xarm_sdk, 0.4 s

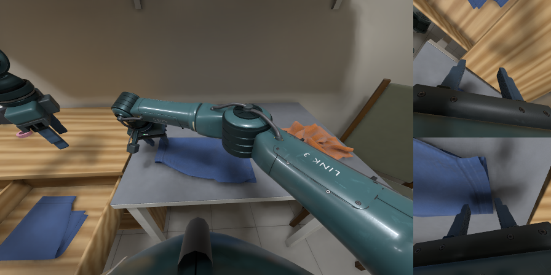R 532 157 226, 35 -12 -93, 0 99 -12, 46. L 444 390 341, 10 0 -99, 84 54 9, 60. Base. Head -3 41. Camera 113 -4 611, 75 -4 -66, -5 -100 0
right.set_servo_cartesian([532.2, 157.0, 226.3, -172.4, 20.3, -177.2])
right.set_gripper_position(353)
left.set_servo_cartesian([443.8, 389.6, 341.5, 175.0, 3.1, 122.5])
left.set_gripper_position(462)
base.move(0.0, 0.0, 0.0)
head.move(-3.0, 41.4)

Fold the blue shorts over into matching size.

right.set_servo_cartesian([533.4, 156.4, 223.1, -172.4, 20.4, -177.3])
left.set_servo_cartesian([443.3, 389.5, 341.3, 175.0, 3.1, 122.5])
base.move(-0.2, -0.1, 0.0)
